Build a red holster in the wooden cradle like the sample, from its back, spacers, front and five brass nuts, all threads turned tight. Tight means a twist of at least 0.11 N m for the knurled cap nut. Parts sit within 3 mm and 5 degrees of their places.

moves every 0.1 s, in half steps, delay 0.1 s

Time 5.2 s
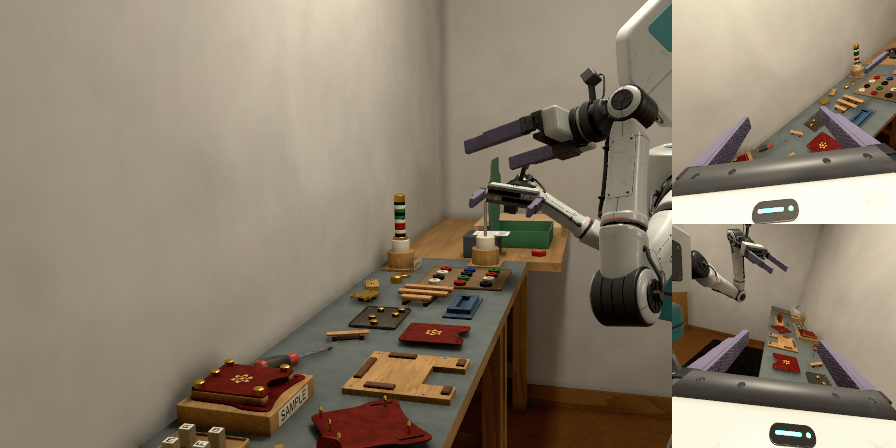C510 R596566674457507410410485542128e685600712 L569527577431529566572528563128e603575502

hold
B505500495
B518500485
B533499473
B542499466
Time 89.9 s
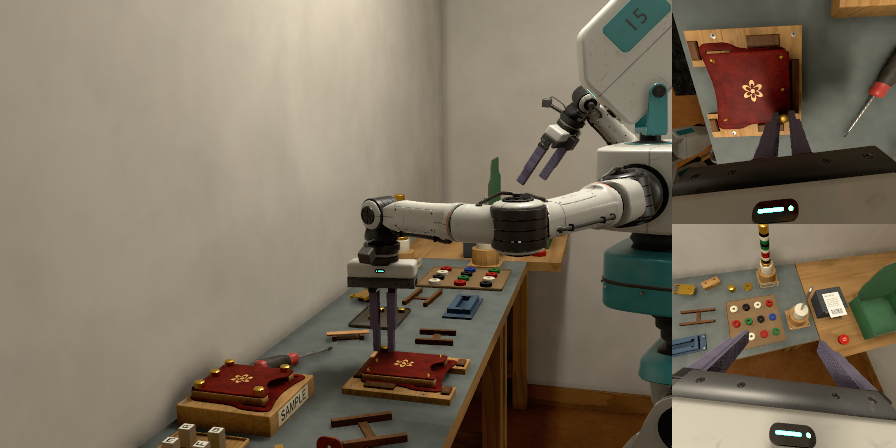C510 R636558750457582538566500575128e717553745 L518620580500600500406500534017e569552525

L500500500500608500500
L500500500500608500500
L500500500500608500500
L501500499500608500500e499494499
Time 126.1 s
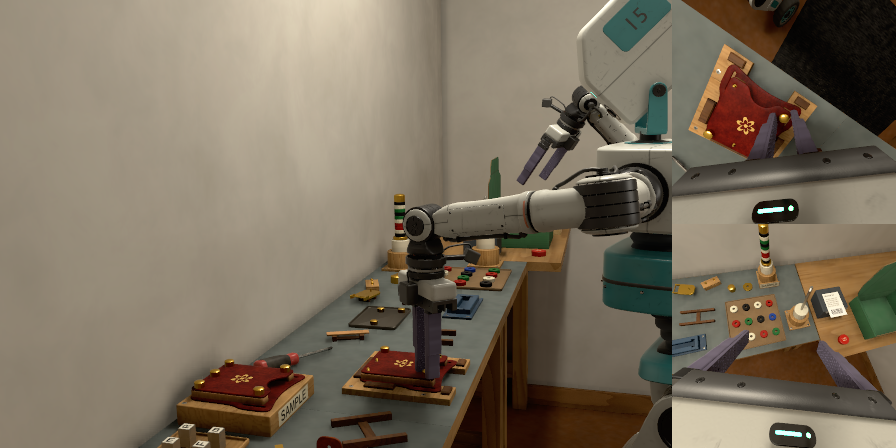C510 R636558750457582538566500575128e717553745 L535620547500600499546500411027e596541504

L500500500500392500500
L500500500500392500500
L500500500500392500500
L500500500500392500500e501504499
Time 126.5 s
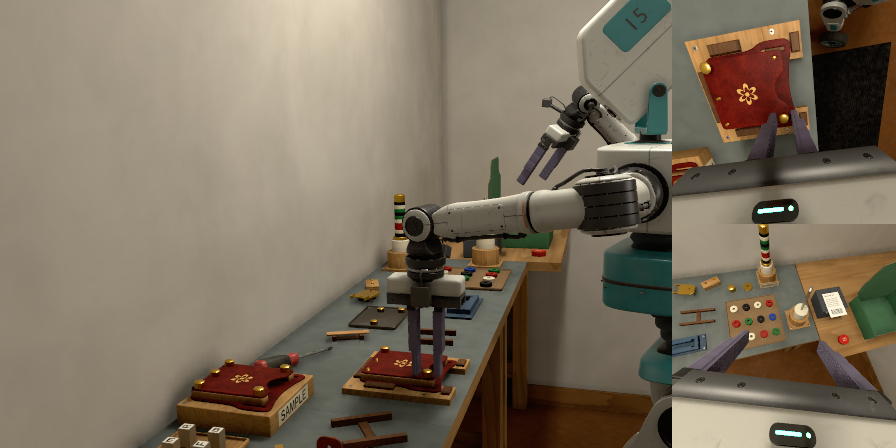C510 R636558750457582538566500575128e717553745 L535620547500600500597500474027e596541504

L500500500500392500500
L500500500500392500500
L500500500500390500500
L499500501501390501500
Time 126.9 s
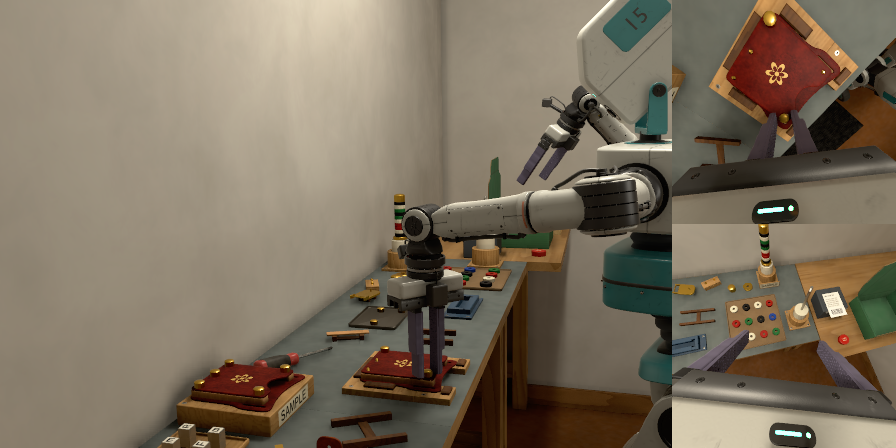C510 R636558750457582538566500575128e717553745 L535620547500600500584500554027e595541504

L500500500500392500500e501504499
L500500500500392500500
L500500500500392500500
L500500500500392500500
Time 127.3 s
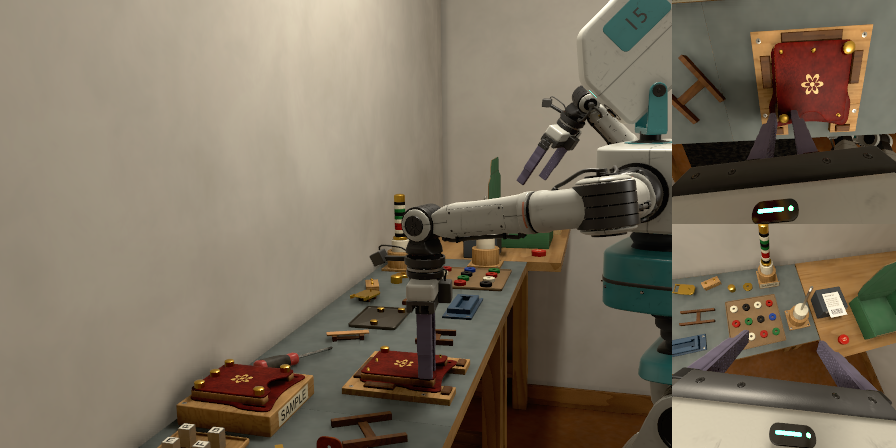C510 R636558750457582538566500575128e717553745 L535620547500600500515500599027e596541504

L500500500500392500500
L500500500500392500500e501504499
L500500500500392500500
L500500500500392500500
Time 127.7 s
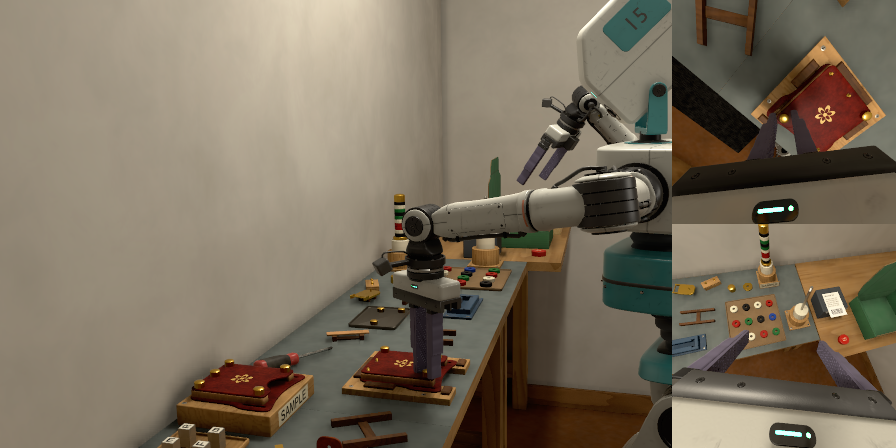C510 R636558750457582538566500575128e717553745 L535620547500600500437500578027e596541504

L500500500500392500500
L501500501500392500500
L500500500500392500500e501504499
L500500500500390500500
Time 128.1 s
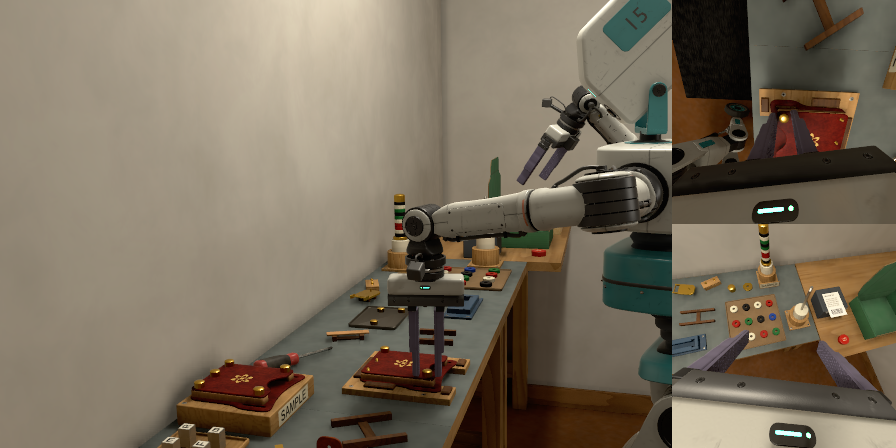C510 R636558750457582538566500575128e717553745 L535620547500600500400500506027e596540504

L500500500500398500500
L500500500500438500500
hold
hold
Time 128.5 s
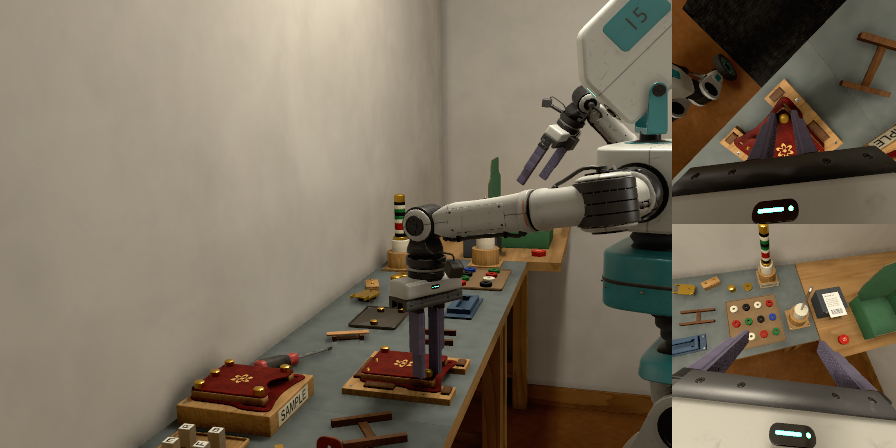C510 R636558750457582538566500575128e717553745 L535620547500600499419499441027e596541504

hold
L500500500500502500480
L500500500500510500500
L500500500500548500500
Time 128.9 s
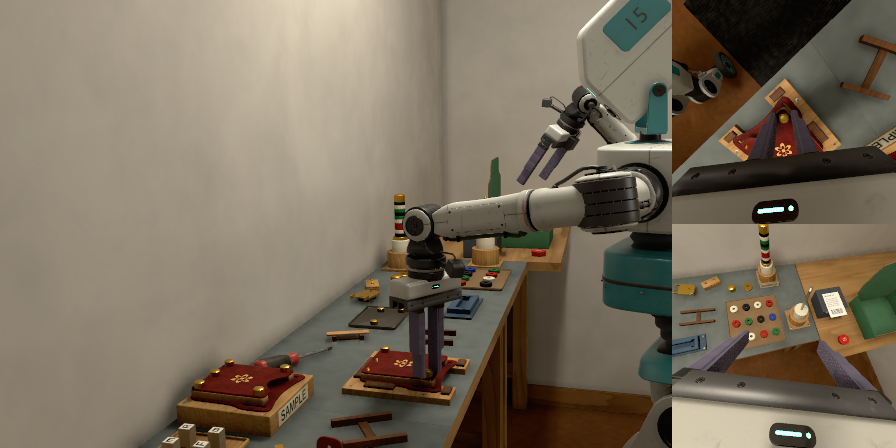C510 R636558750457582538566500575128e717553745 L535620547500600500419499441027e596540504

L500500500500588500500
L500500500500604500500e501506499
L500500500500608500500
L500500500500608500500
